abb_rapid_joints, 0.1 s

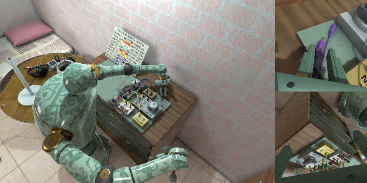R joints 119 28 -100 57 -93 118 54, 595 -181 1061, -18 34 -92, -89 -46 1, 110. L joints 68 46 -41 38 147 -106 120, 610 393 862, 23 -79 -58, -96 -28 0, 22. Torso joints 254. Base. Camera 455 -513 1948, -4 64 -77, 99 15 7
T_ROB_R: MoveAbsJ [118.7,28.1,-100.3,57.0,-92.8,118.1,53.7], vmax, fine, tool0;
T_ROB_R: g_MoveTo 110.0;
T_ROB_L: MoveAbsJ [67.7,45.6,-41.2,37.6,146.7,-106.2,119.7], vmax, fine, tool0;
T_ROB_L: g_MoveTo 22.1;
Set_torso [254.2];
Set_base [0.0,0.0,0.0];

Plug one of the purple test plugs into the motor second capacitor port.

T_ROB_L: MoveAbsJ [68.4,44.7,-41.3,35.7,146.5,-106.7,119.1], vmax, fine, tool0;
